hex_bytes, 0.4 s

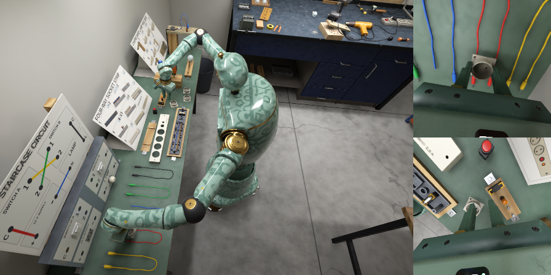R -205 1009 985, -4 100 -8, -89 0 46, 27. L -288 1026 176, 0 100 0, -17 0 -99, 41. Base. Camera 1085, 5 83 56, 100 -6 0

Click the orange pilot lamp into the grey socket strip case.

755A548218396F237CC128017FB7FF800800800B81800800800
